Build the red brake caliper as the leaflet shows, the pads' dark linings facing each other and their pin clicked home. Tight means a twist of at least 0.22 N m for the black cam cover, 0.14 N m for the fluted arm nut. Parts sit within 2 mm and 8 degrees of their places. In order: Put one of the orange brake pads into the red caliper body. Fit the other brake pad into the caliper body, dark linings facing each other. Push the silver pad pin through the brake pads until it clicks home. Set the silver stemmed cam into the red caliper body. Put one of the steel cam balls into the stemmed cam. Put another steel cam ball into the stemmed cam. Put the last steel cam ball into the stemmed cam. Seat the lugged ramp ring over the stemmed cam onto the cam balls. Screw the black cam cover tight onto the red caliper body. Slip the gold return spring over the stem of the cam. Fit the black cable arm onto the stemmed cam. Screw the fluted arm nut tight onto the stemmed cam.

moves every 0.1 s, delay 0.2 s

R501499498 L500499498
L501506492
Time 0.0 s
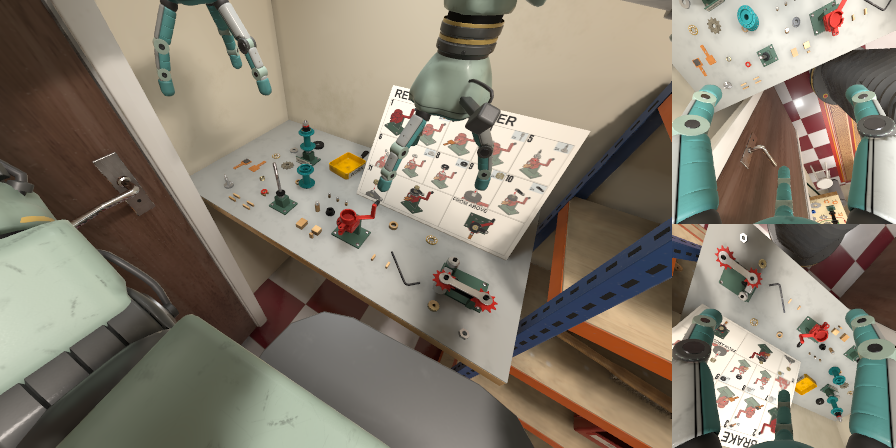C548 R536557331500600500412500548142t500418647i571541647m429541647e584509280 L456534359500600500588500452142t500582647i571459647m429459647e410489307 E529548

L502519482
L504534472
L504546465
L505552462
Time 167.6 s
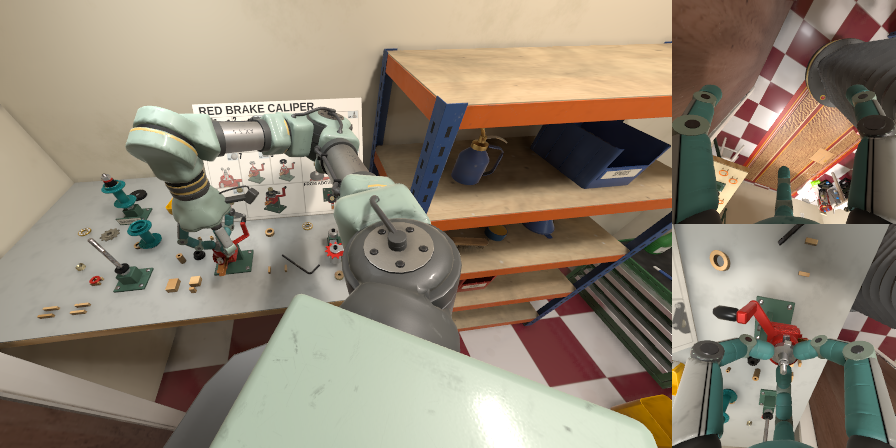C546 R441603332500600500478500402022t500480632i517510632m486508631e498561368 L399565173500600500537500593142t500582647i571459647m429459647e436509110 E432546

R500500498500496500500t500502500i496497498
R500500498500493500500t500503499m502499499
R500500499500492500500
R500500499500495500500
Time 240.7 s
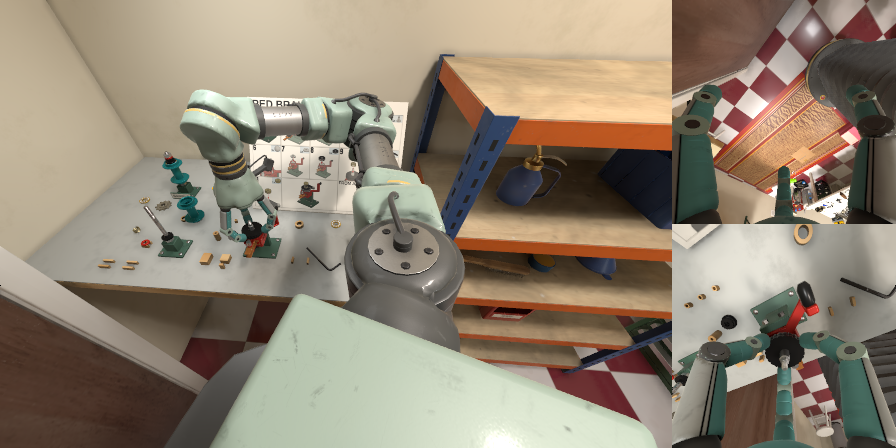C546 R454602345501600500545499411040t500474646i525513646m476515646e517555372 L398566174500600500537500593142t500582647i571459647m429459647e434508113 E432546

R501498499501537500500t500513495i479494492m516485492
R501498499500537500500m515483492
R501498499500538501500i478496492
R501498499500538500500i477496491m514482492
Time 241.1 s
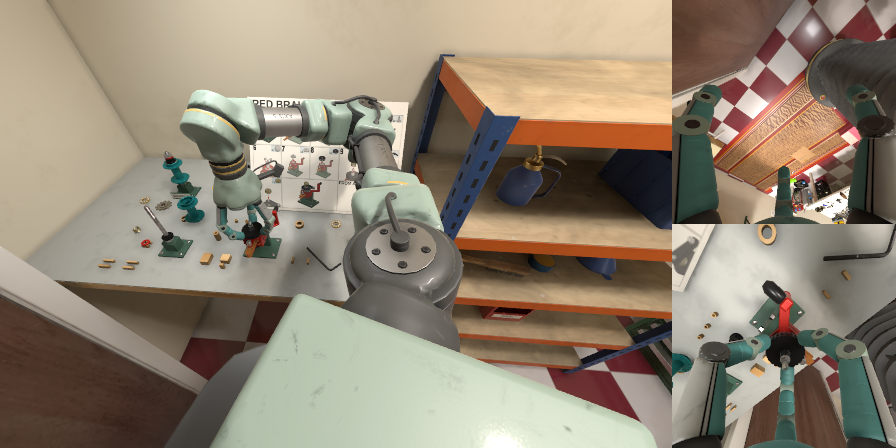C546 R454602345500600500504500400039t500474646i526511646m478518646e517556372 L398566174500600500537500593142t500582647i571459647m429459647e434508113 E432546

R501498498500538500500
R501498498500538500500i477497491m513481491
R501498498500538500500
R501498498500532500500i476499491m513480491
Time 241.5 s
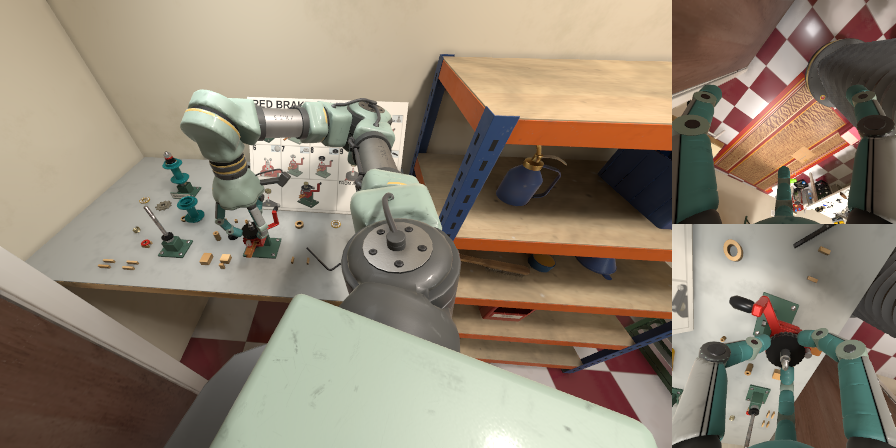C546 R454602345500600500465500406039t500474646i526511646m478518646e517558372 L398566174500600500537500593142t500582647i571459647m429459647e434508113 E432546

R501498498500522500500
Ri476500491m512479491
hold
hold
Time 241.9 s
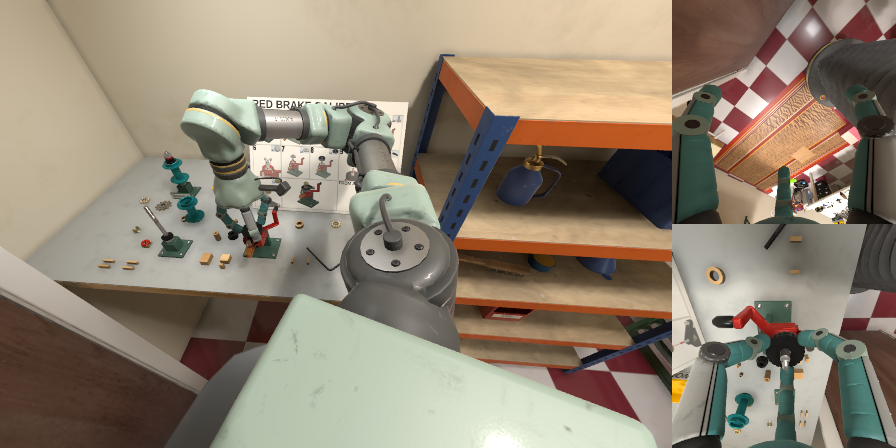C546 R454602345500600500442500419039t500474646i526511646m478517646e517559372 L398566174500600500537500593142t500582647i571459647m429459647e434508113 E432546

Ri475500491m511478491
Rt500511496i482496494m512486494
Rt500504499i494500499m503495499
Rt500499500i501500500m500501500
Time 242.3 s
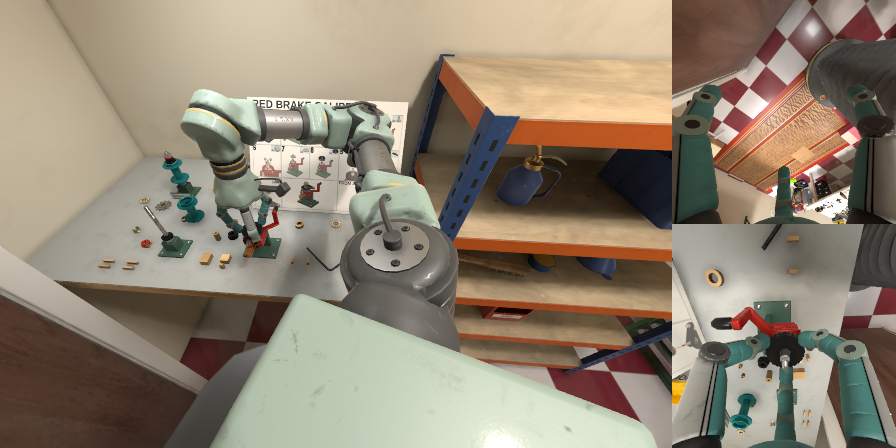C546 R454602345500600500441500420039t500474646i525512646m477516646e517559372 L398566174500600500537500593142t500582647i571459647m429459647e434508113 E432546

R501499499t500498500i502501500m498501500
Rt500497500i502502500m497501500
Rt500496500i503503500m496501500
Rt500494500i503504500m494500500
Ri502504500
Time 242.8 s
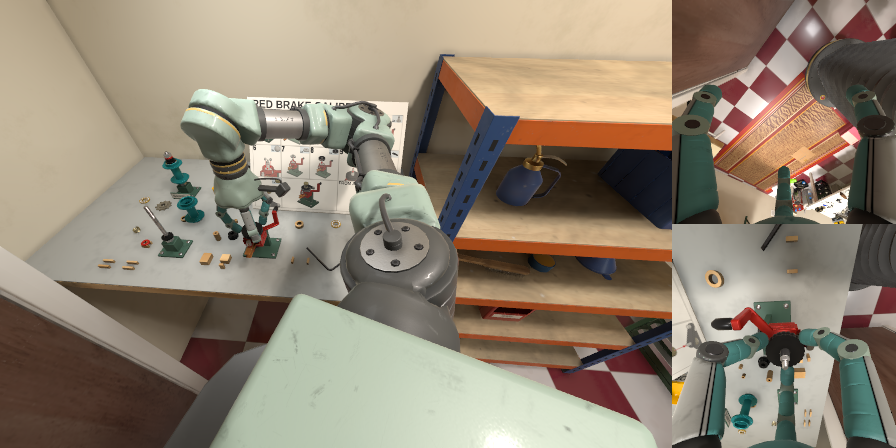C546 R454602345500600500440500420045t500471646i528512646m476519646e517559372 L398566174500600500537500593142t500582647i571459647m429459647e434508113 E432546

Rm497499500
Ri500502500
R500498499m499499500
R500495499
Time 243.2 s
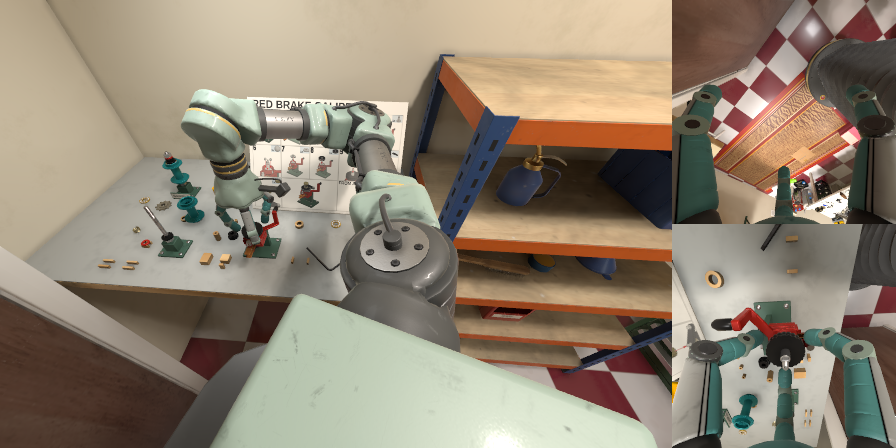C546 R454602345500600500439500420055t500465647i531517646m470519647e517559372 L398566174500600500537500593142t500582647i571459647m429459647e434508113 E432546

R500491498501497500500
R501489498501486500500
R501489498500473500500
R501492499500463500500
R500495499500458500500
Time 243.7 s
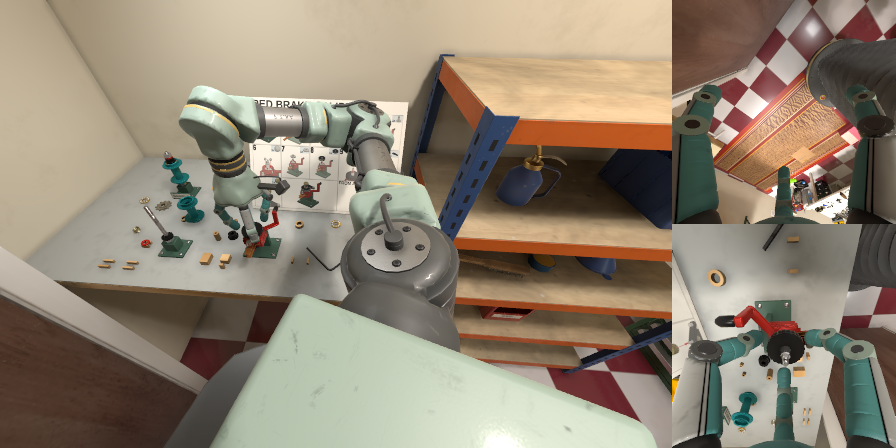C546 R454600345500600500442500419055t500465647i531517647m469518647e516558372 L398566174500600500537500593142t500582647i571459647m429459647e434508113 E432546

R500497499500456500500
R500498499500456500500
R501499499500456500500
R501499498500456500500
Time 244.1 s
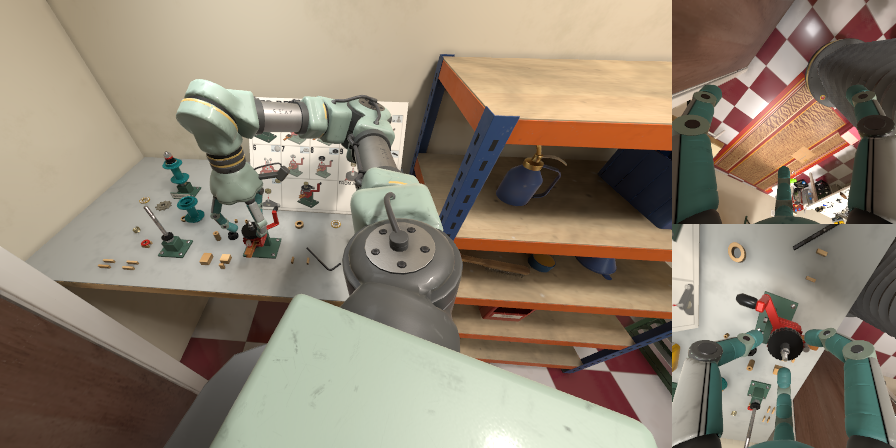C546 R454598345500600500480500402055t500465647i531517647m469518647e517556372 L398566174500600500537500593142t500582647i571459647m429459647e434508113 E432546

R501501498500455500500
R500503498500457500500
R500507499500469500500
R500509499500482500500
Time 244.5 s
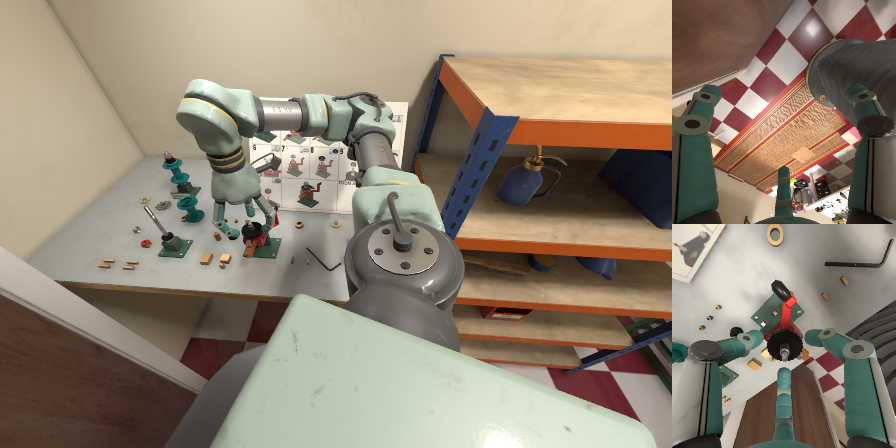C546 R454599345500600500527500404055t500465647i531517647m469518647e517555372 L398566174500600500537500593142t500582647i571459647m429459647e434508113 E432546

R501508499
hold
R501501498
hold
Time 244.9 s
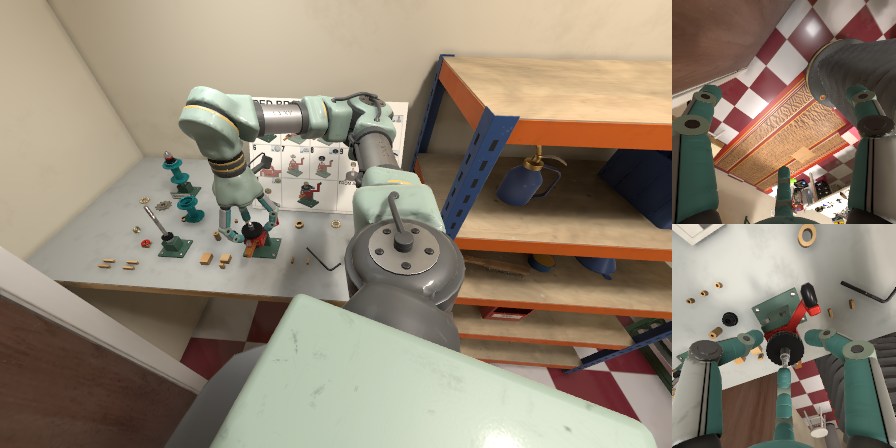C546 R454601345500600500553500415055t500465647i531517647m469518647e517555372 L398566174500600500537500593142t500582647i571459647m429459647e434508113 E432546

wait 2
Rt500504500i496498500m503498500
Rt500505500m504497500
Rt500505500i496498500
Rt500505500i496498500m504498500
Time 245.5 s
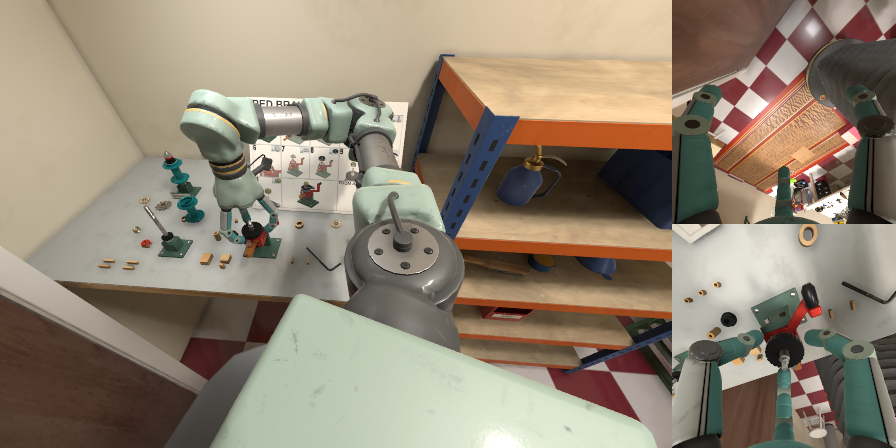C546 R454602345500600500553500415051t500467647i529516647m471517647e517555372 L398566174500600500537500593142t500582647i571459647m429459647e434508113 E432546

Rt500505500i496498500m504498500
Rt500505500i496498500m501500500
Rt500502499i497498499m504498499
Rt500508497i489494496m511493496
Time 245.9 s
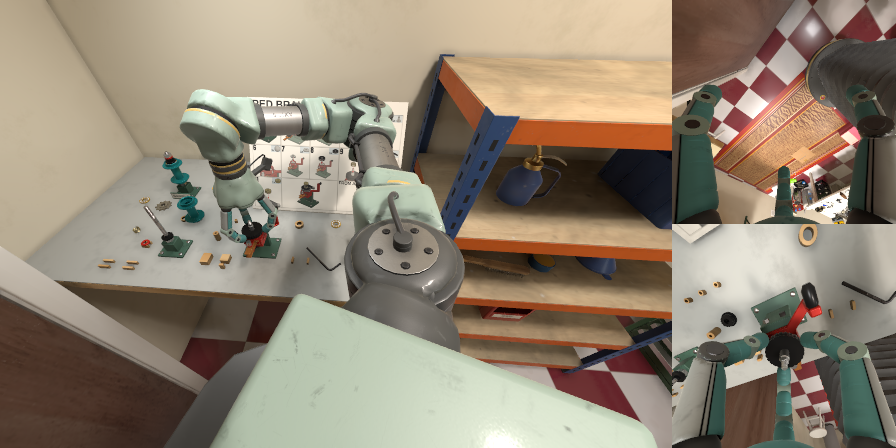C546 R454602345500600500553500415042t500472647i525515647m474515647e517555372 L398566174500600500537500593142t500582647i571459647m429459647e434508113 E432546

Rt500510496i486492494m515491494
Rt500511496i486492494m515491494
R501499499500502500500t500512495i484491493m516490493
R501498499500511500500t500514495i482490492m518489492
R501498499500522500500t500514494i481490491m519489491
R501498499501531500500
R501499499501536500500i480492491m518487491
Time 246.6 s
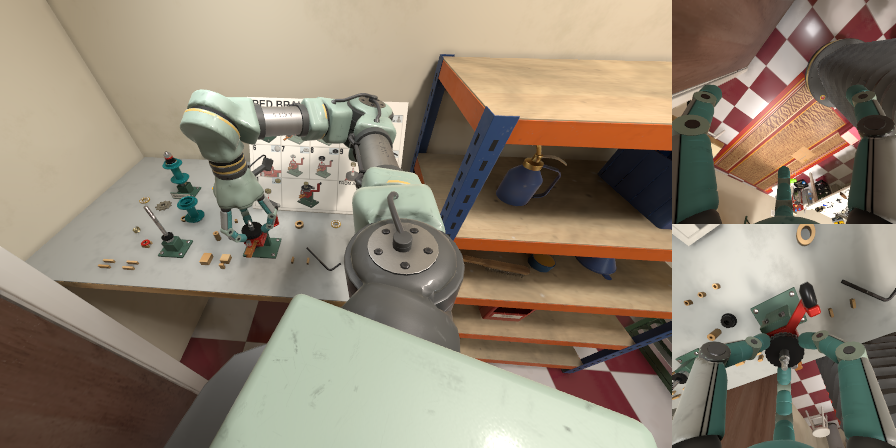C546 R454602345500600500549500413039t500474646i524513646m475515646e517555372 L398566174500600500537500593142t500582647i571459647m429459647e434508113 E432546

R502499499501537500500i479494491m516484491e498500500
R501498499500538501500i478497492m514481492
R500498499500538501500i478500492m512478491
R500498499500538500500i477504493m512476491
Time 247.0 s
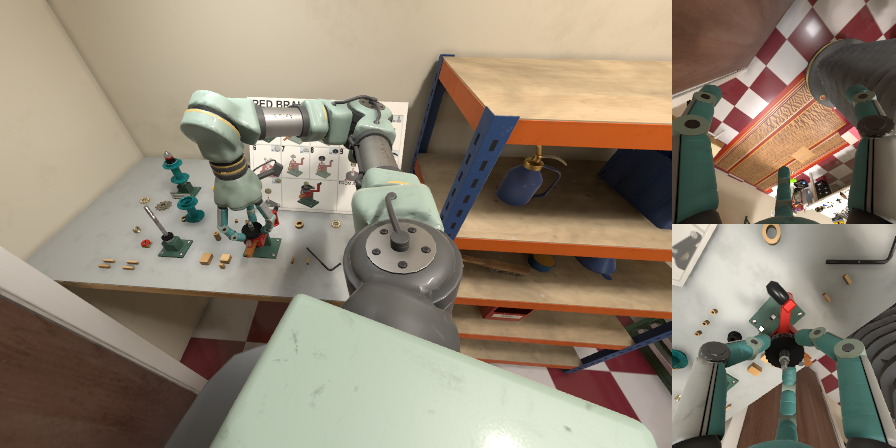C546 R454602345500600500509500400039t500474646i526506645m479521646e517556372 L398566174500600500537500593142t500582647i571459647m429459647e434508113 E432546

R500498498500538500500i475506492
R500498498500538500500i474509492m513478490
R500498498500539500500m513477490
R499498500500537500500i477503492m512475490
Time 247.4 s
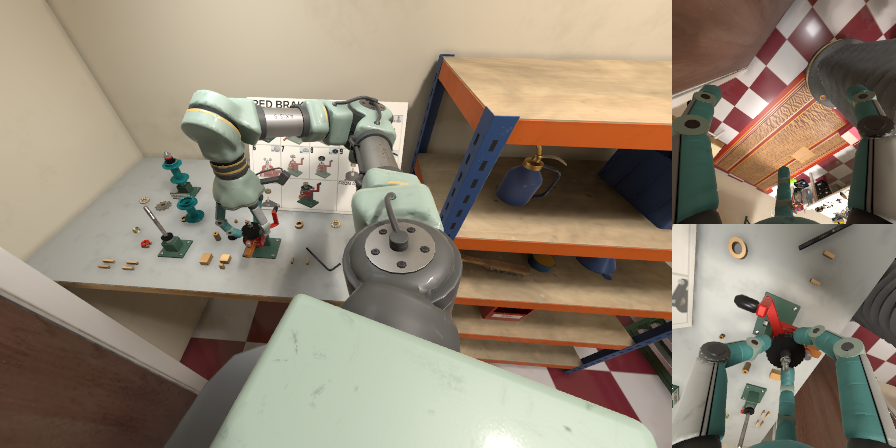C546 R454602345500600500470500405039t500474646i524510646m477519646e517557372 L398566174500600500537500593142t500582647i571459647m429459647e434508113 E432546

R499499500501528500500
R500499500i481495492m512476490
Rm515484492
Ri478494491m516489492
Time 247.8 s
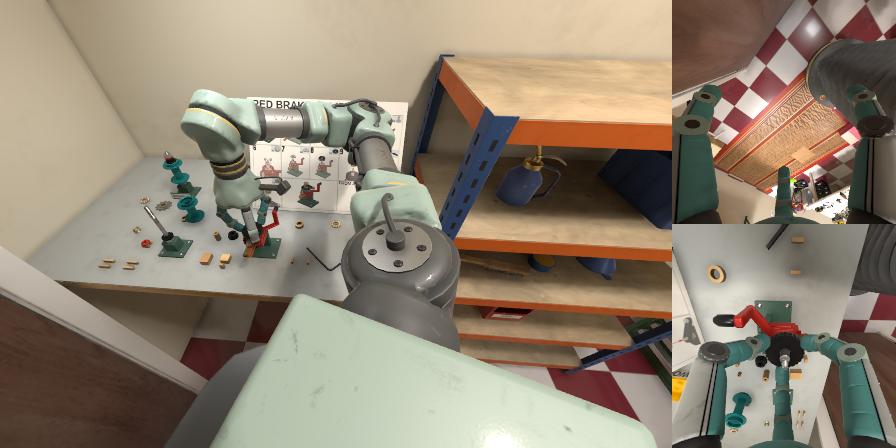C546 R454602345500600500443500418040t500474646i523516646m474512646e517558372 L398566174500600500537500593142t500582647i571459647m429459647e434508113 E432546

Rm518498494
hold
Rt500506498i488496497m509498498
Rt500499500i499500500m500499500
Rt500498500i501501500m498499500
Rt500498500i501502500m497500500
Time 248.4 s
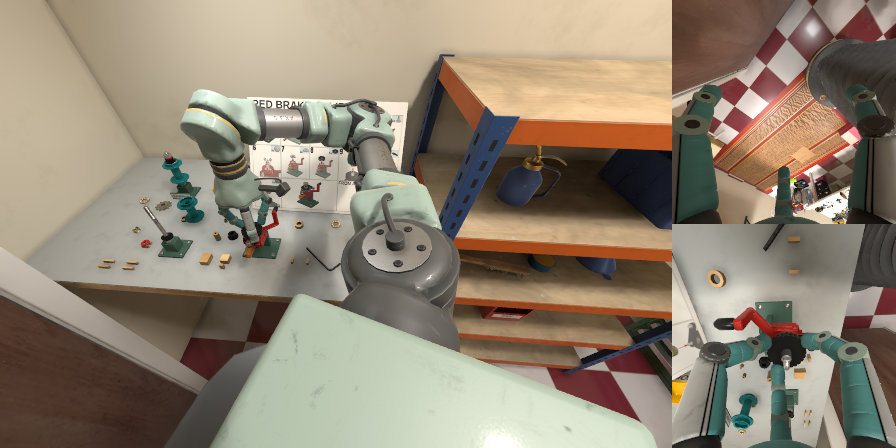C546 R454602345500600500440501420040t500474646i526516647m473506645e517558372 L398566174500600500537500593142t500582647i571459647m429459647e434508113 E432546

Rt500497500i502503500m497501500
Rt500494500i504503500m497505500
Rt500493501i503501500m498508501
Rm500508501
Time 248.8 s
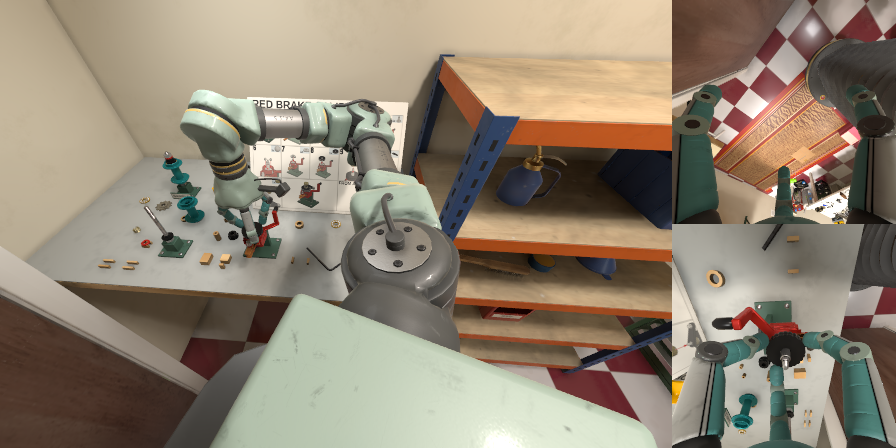C546 R454602345500600500440501420048t500470646i528519647m469507645e517558372 L398566174500600500537500593142t500582647i571459647m429459647e434508113 E432546

Ri501499500m500506501
Rm500504501
Rm500503500
hold
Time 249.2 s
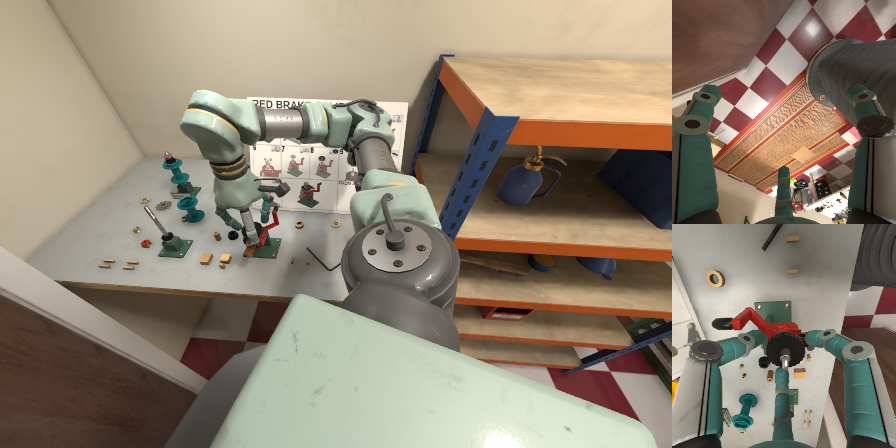C546 R454602345500600500440501420054t500465647i530518647m469516647e517558372 L398566174500600500537500593142t500582647i571459647m429459647e434508113 E432546

Rm500501500
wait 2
R501486499
R501471498
R504452497
R509441494
R516434492
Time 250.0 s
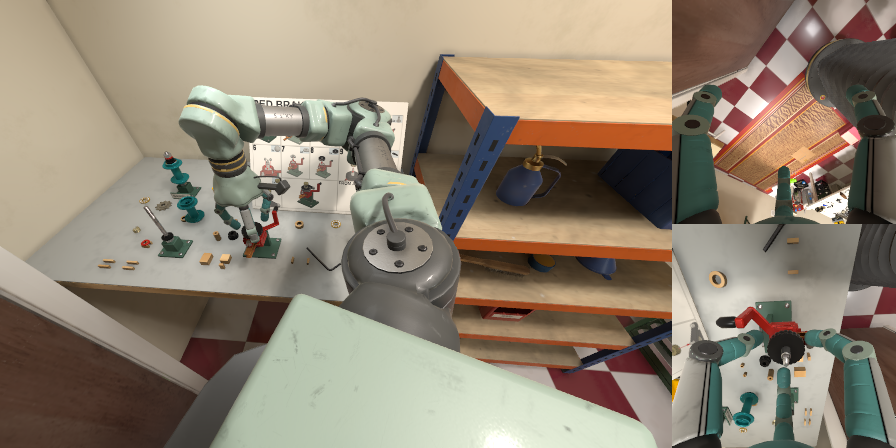C546 R454599345500600500440501420055t500465647i530518647m469518647e517557372 L398566174500600500537500593142t500582647i571459647m429459647e434508113 E432546

R522434489e505464499
R525441489e509462497
R525451489e513466497
R518468492
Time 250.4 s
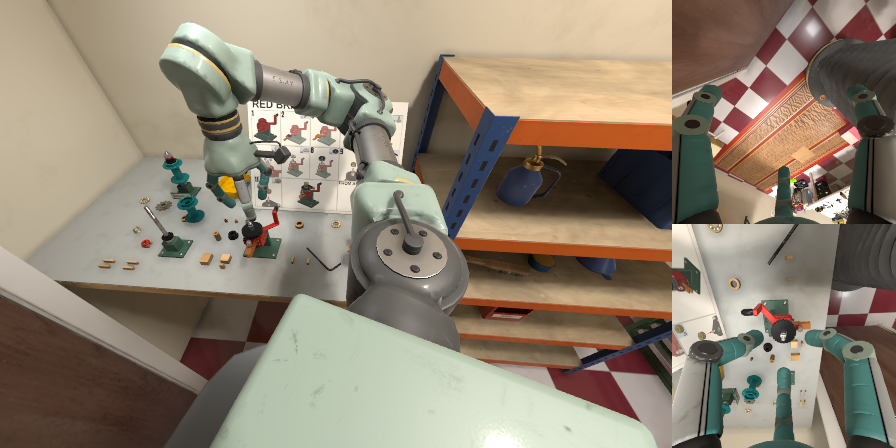C546 R459578343500600501440500420055t500465647i530518647m469518647e517545372 L398566174500600500537500593142t500582647i571459647m429459647e434508113 E432546

R510482494
hold
hold
hold
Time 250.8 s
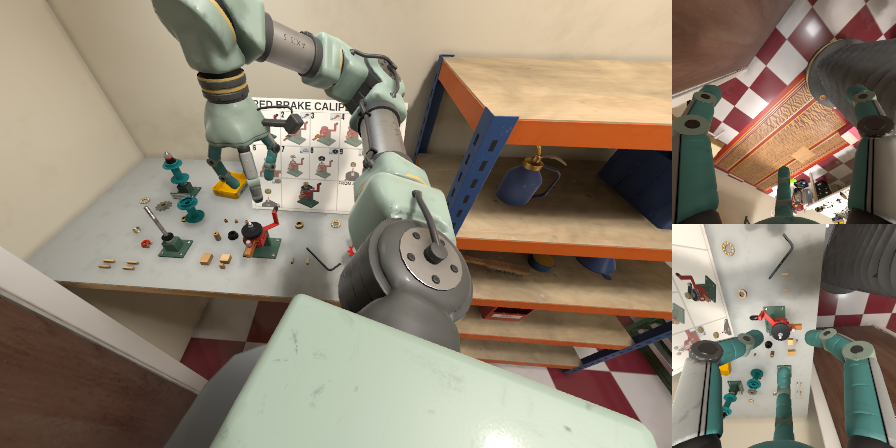C546 R464568341500600501440501420055t500465647i530518647m469518647e519539371 L398566174500600500537500593142t500582647i571459647m429459647e434508113 E432546

hold
B499503498
B494512493
B488525485
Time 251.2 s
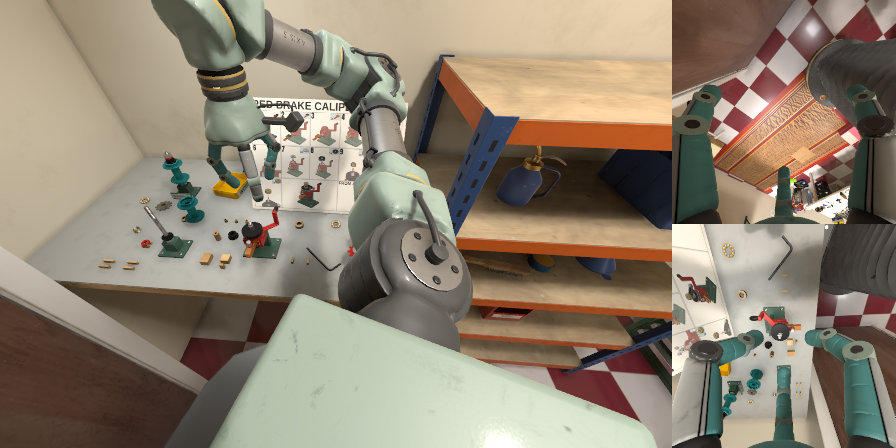C546 R464568341500600500440501420055t500465647i530518647m469518647e519539371 L398566174500600500537500593142t500582647i571459647m429459647e434508112 E432546

B482539476
R503494488501500501500 B478549470
B475556467
B474560465
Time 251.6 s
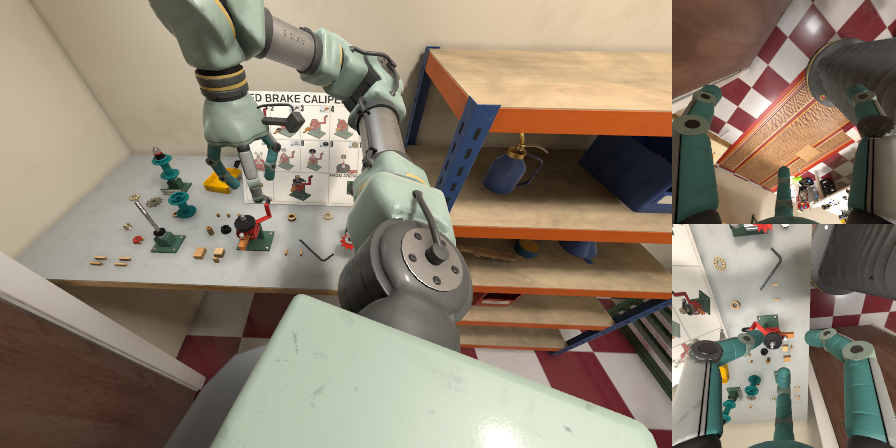C546 R465568338500600500440500420055t500465647i530518647m469518647e519538367 L399565172500600499537501593142t500582647i571459647m429459647e436510107 E432546

B474559464
R496504504 B475556467
B478548471
B483539477
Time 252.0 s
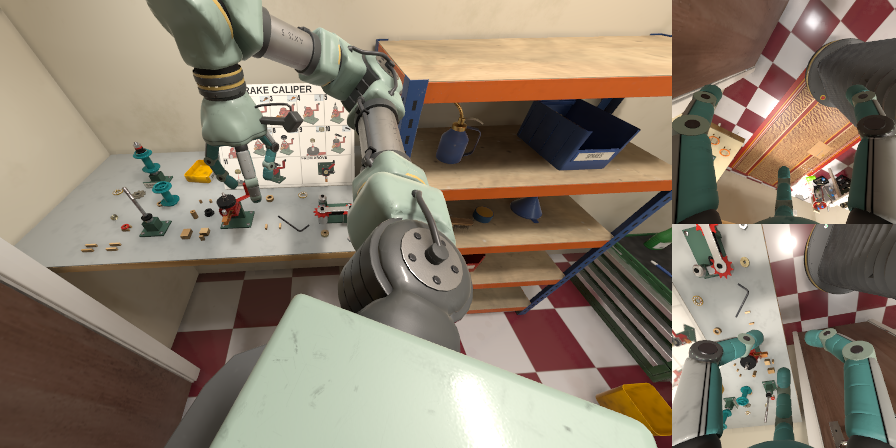C546 R462567339499600500440500420055t500465647i530518647m469518647e514538368 L396565172499600500537501593142t500582647i571459647m429459647e431509109 E432546

B488526484
B495512491
B499501492
B501496483
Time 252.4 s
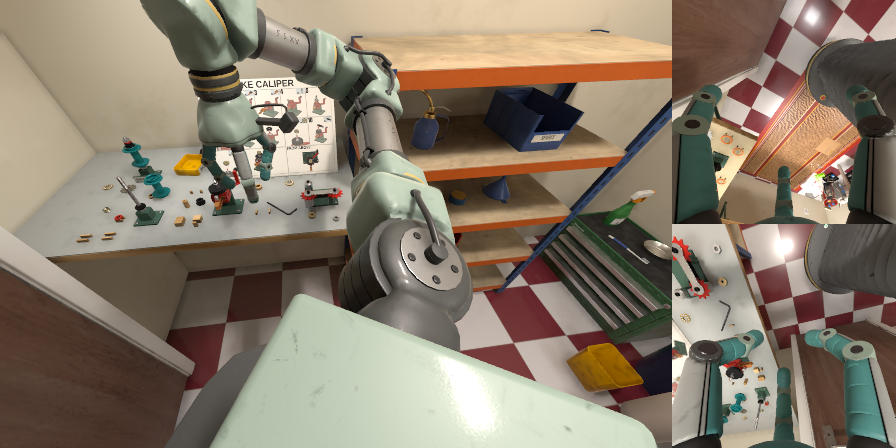C546 R462567340500600501440501420055t500465647i530518647m469518647e515539371 L396566173500600500537500593142t500582647i571459647m429459647e432509112 E432546

B501496469
B501496455
B500495444
B500494433
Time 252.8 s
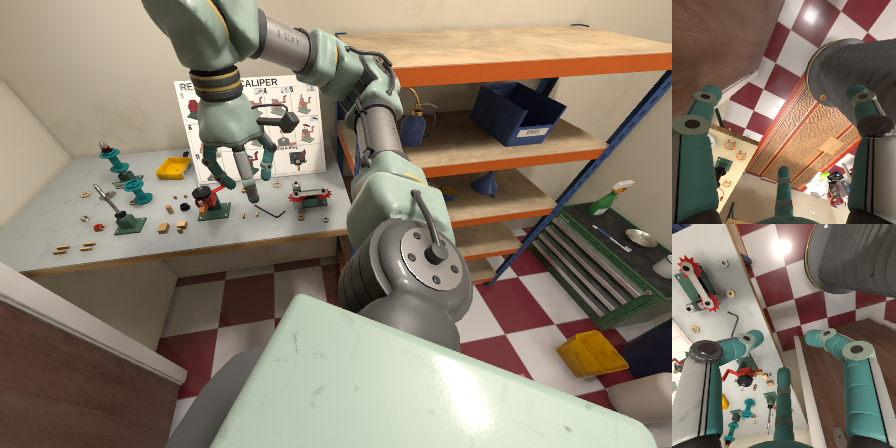C546 R462568338500600500440500420055t500465647i530518647m469518647e515538367 L396566172500600500537501593142t500582647i571459647m429459647e433509108 E432546

B500493425
B500492420
B500492417
B500493417
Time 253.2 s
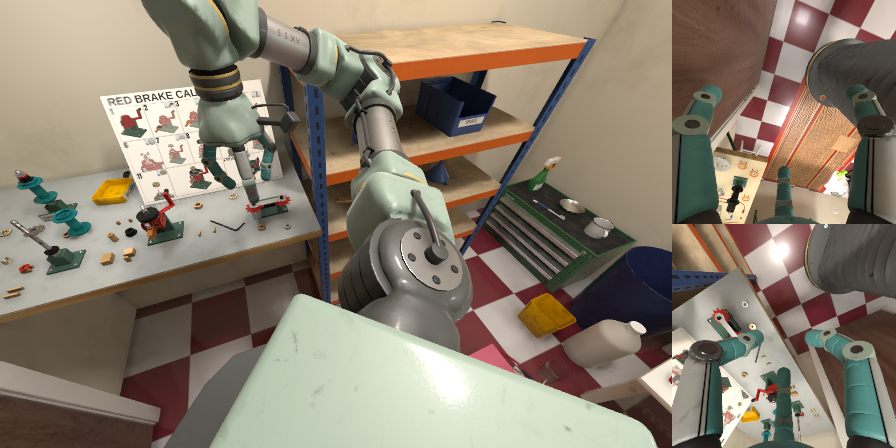C546 R463567339500600500440500420055t500465647i530518647m469518647e517539369 L397566173500600500537500593142t500582647i571459647m429459647e434510110 E432546

B500493420
B500493427
B500494435
B500494445
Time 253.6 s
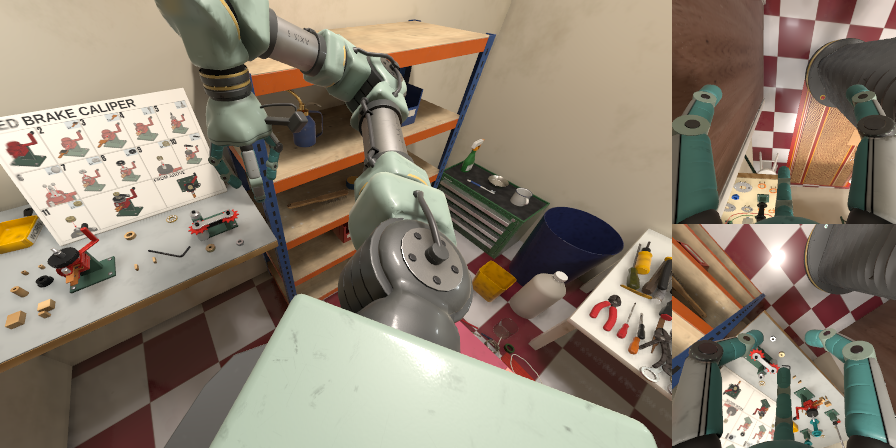C546 R466567340500600500440501420055t500465647i530518647m469518647e519539370 L400566173500600500537500593142t500582647i571459647m429459647e442509109 E432546

B501495456
B501496469
B501498484
B503499491
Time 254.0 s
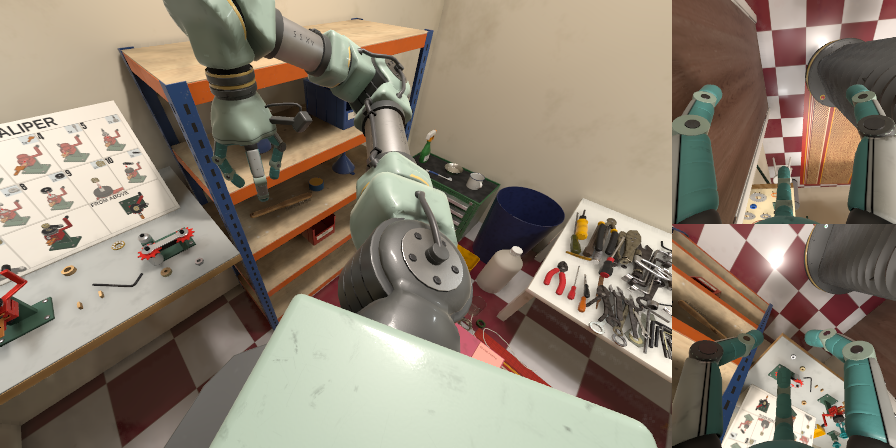C546 R467568340500600500440500420055t500465647i530518647m469518647e524540370 L401565174499600499537501593142t500582647i571459647m429459647e438508110 E432546

B511499486
B521497472
B531494457
B540491443
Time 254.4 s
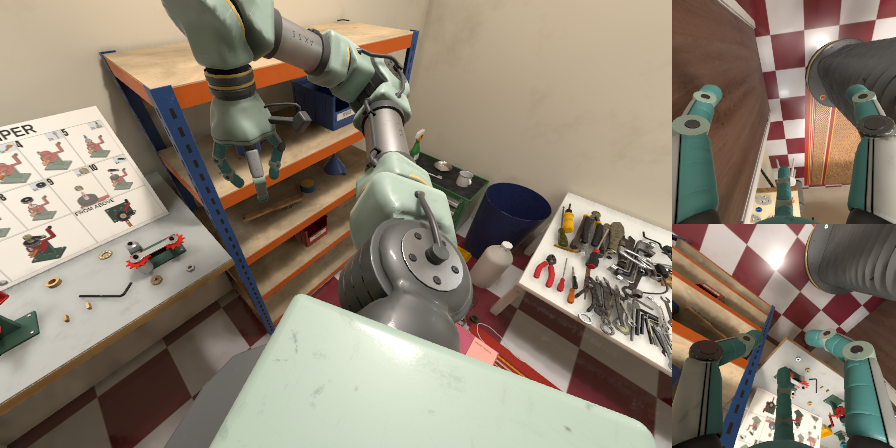C546 R466567341500600501440500420055t500465647i530518647m469518647e522540372 L400566174499600500537500593142t500582647i571459647m429459647e437509113 E432546

B547489433
B552488425
B555488421
B556487420
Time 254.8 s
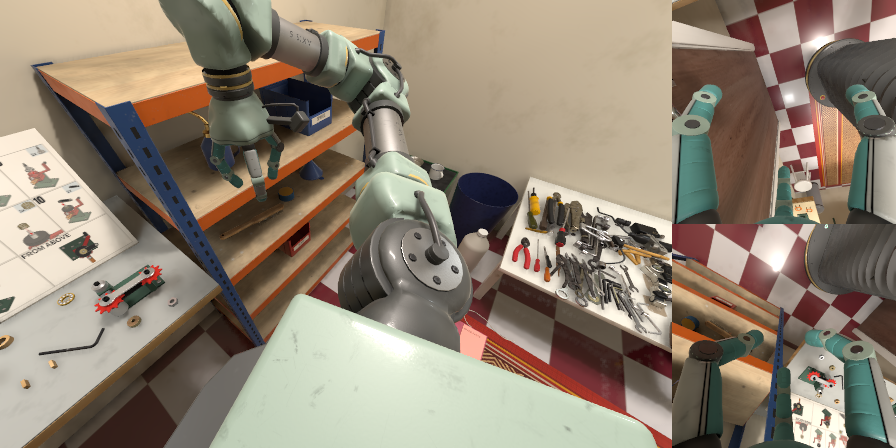C546 R467568341500600500440500420055t500465647i530518647m469518647e524540371 L400566174500600500537500593142t500582647i571459647m429459647e438508112 E432546

B554487422
B551488426
B546490434
B539492445
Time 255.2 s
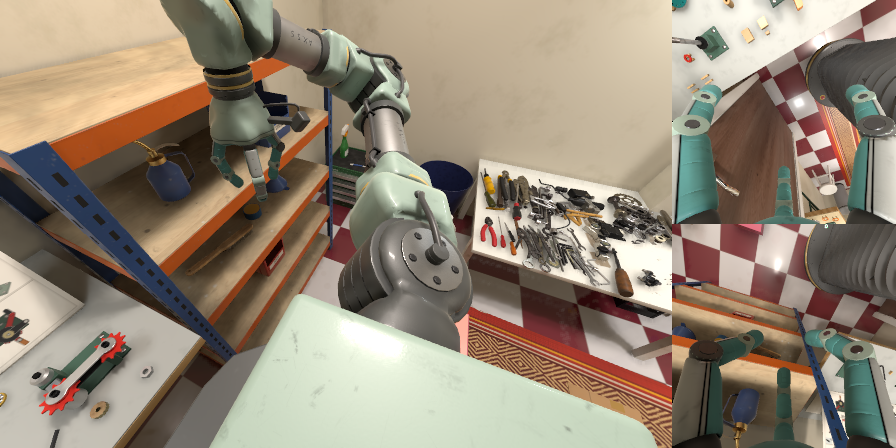C546 R465568340500600500440500420055t500465647i530518647m469518647e521539370 L399565174499600500537501593142t500582647i571459647m429459647e435508111 E432546

B530494458
B520496471
B509498486
hold
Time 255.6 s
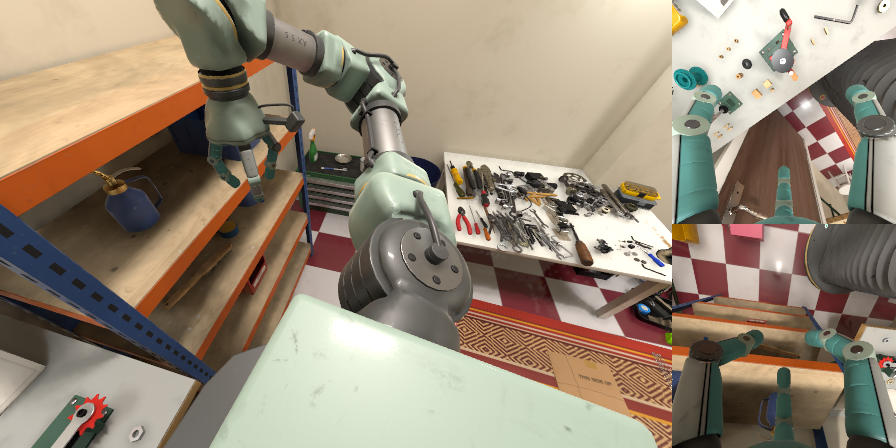C546 R464568341500600500440500420055t500465647i530518647m469518647e520539371 L398566175500600500537500593142t500582647i571459647m429459647e437507113 E432546

hold
hold
hold
hold
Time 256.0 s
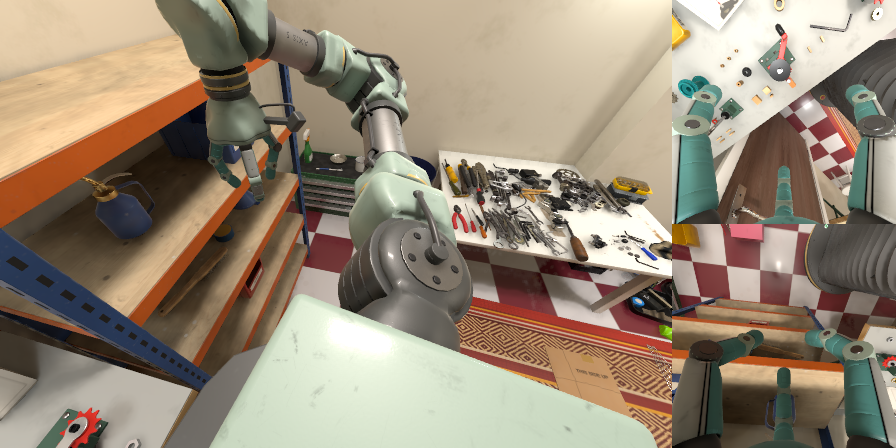C546 R464567341499600500440500420055t500465647i530518647m469518647e519539372 L398566175499600500537500593142t500582647i571459647m429459647e433508114 E432546

hold
hold
hold
hold
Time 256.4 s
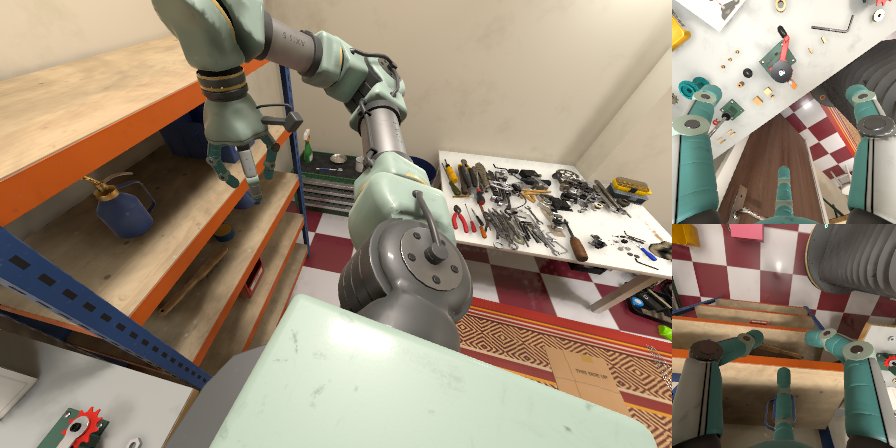C546 R464568342500600500440500420055t500465647i530518647m469518647e519539372 L397566175500600500537500593142t500582647i571459647m429459647e434507114 E432546

hold
hold
hold
hold
